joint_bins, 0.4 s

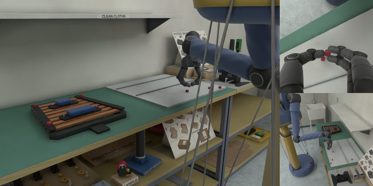R joints -17 5 44 114 47 -110 -119, 263 -667 825, 0 0 -100, 85 53 0, 6, tips 0 -16 158, 15 13 160, -15 13 160. Torso joints 925. Base. Camera 83 763 1199, 30 -91 -28, -95 -32 0

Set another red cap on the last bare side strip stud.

122 134 89 143 124 126 174 0 128 129 128 128 128 128 128 127 128 128 128 128 128
